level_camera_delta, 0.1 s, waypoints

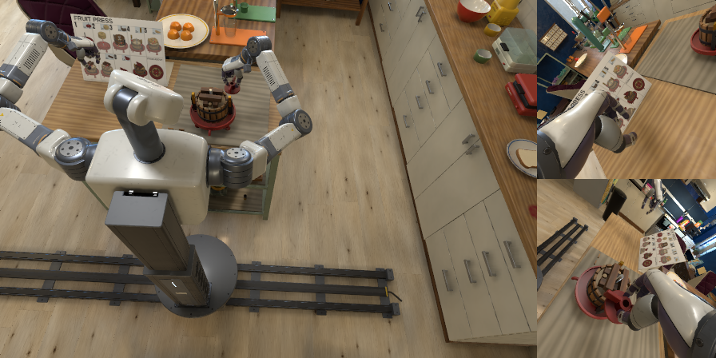R -82 920 1009, 0 100 0, -98 0 22, 12, tips 15 28 124, 16 66 125, 6 45 62, -10 42 56, -22 42 51. L -653 901 1058, 0 100 0, -51 0 -86, 16, tips 15 -25 124, 15 -69 126, 6 -44 74, -10 -40 66, -21 -39 59. Base. Camera 2023, 7 86 51, 100 -8 0

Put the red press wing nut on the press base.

R441496499499462501488t501514496i502486496m500500500r500500500l500500500 L500500500500501500499t499501500i500500500m501501499r500499500l500500500 B500500500
